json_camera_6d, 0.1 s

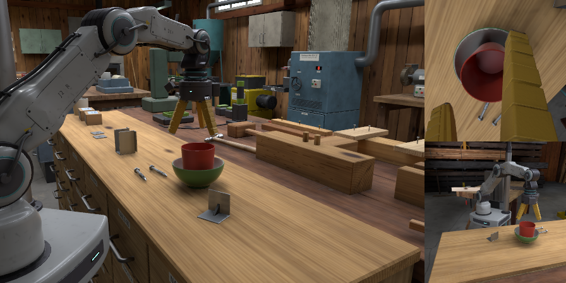R -45 -22 972, 0 97 24, -24 23 -94, 101. Camera 366, 0 -97 -24
{"arm": {"position": [-0.045, -0.022, 0.972], "rotation": [0.971, 0.057, -0.234, -0.241, 0.234, -0.942], "gripper": 0.101}}

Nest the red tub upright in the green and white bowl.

{"arm": {"position": [-0.053, -0.048, 0.954], "rotation": [0.971, 0.058, -0.234, -0.241, 0.231, -0.943], "gripper": 0.101}}
